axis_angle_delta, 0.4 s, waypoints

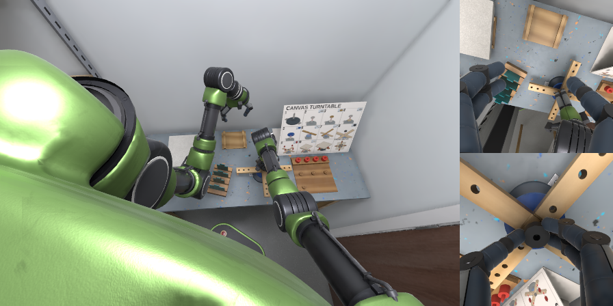R 499 85 90, 2 5 -100, 21 98 5, 20, tips 0 -21 144, 12 14 146, -12 19 147. L 537 293 334, 5 9 -100, 71 -71 -2, 74, tips 0 46 145, 12 -45 147, -12 -45 147. Base. Camera 88 38 978, 39 24 -89, 53 -85 0

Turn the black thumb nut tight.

right position: 0.0 -0.1 0.1; rotation: 0.01 0.01 -1.00 59.9; gripper: 0.5; thumb: 0.0 1.7 -0.7; index: 0.0 -1.8 -0.8; middle: 0.0 -2.3 -0.9
left position: 0.0 0.0 0.0; rotation: 1.00 0.02 -0.01 0.1; gripper: 7.4; thumb: 0.0 0.0 0.0; index: 0.0 0.0 0.0; middle: 0.0 0.0 0.0
base: 0.0 0.0 0.0
